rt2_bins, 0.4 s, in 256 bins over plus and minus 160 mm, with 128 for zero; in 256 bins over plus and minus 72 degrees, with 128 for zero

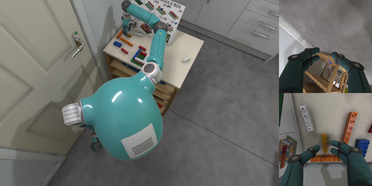R 626 -343 810, 0 1 -100, -56 83 1, 27, tips 0 -23 146, 12 22 147, -12 21 147. L 7 320 234, -68 31 -66, 1 -90 -43, 30, tips 0 24 146, 12 -23 147, -12 -23 147. Base. Camera -282 75 1828, 34 -21 -91, -49 -87 2

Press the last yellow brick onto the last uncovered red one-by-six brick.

0 130 128 125 128 128 128 200 128 128 128 128 128 128 128 128 128 128 128 128 128 128 128 194 128 128 128 128 128 128 128 128 128 128 128 128
